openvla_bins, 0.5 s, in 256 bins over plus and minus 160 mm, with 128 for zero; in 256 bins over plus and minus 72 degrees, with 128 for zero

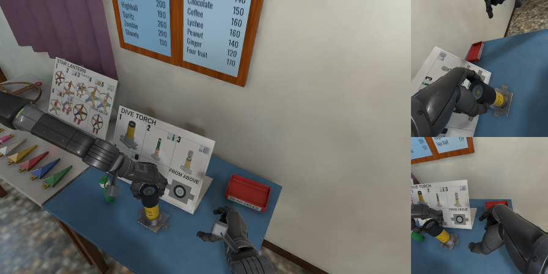R 11 230 621, -64 22 74, 56 -53 64, 41, tips 15 8 124, 15 85 126, 6 43 74, -10 40 66, -21 39 59. L -182 184 751, -8 74 67, -95 15 -28, 51, tips 15 -14 124, 24 -79 125, 6 -80 125, -10 -42 56, -22 -41 51. Base. Camera 819, 7 -74 -67

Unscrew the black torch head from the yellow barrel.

128 128 128 128 128 128 109 128 128 128 128 128 128 128 128 128 128 128 128 128 128 128 129 128 128 135 59 65 94 128 128 128 128 128 128 128 128 128 128 128 128 128 128 128 128 128 128
